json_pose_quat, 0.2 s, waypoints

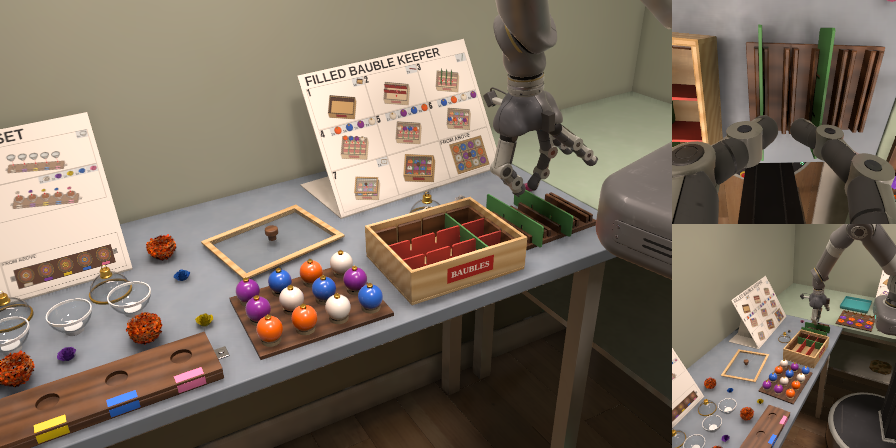R 448 -104 909, -2 -9 -100, -21 -97 10, 10, tips 0 -18 176, 30 125 157, 0 16 179, -30 124 157. Base. Camera -213 811 1455, 70 -51 -49, -62 -78 -7
{"arm": {"position": [0.448, -0.104, 0.909], "rotation": [0.048, 0.993, -0.108, -0.007], "gripper": 0.010, "thumb": [0.000, -0.018, 0.176], "index": [0.030, 0.125, 0.157], "middle": [0.000, 0.016, 0.179], "ring": [-0.030, 0.124, 0.157]}, "base": [0.000, 0.000, 0.000]}

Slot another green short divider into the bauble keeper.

{"arm": {"position": [0.444, -0.136, 0.902], "rotation": [0.044, 0.994, -0.103, -0.005], "middle": [0.000, 0.015, 0.179], "ring": [-0.030, 0.123, 0.158]}}
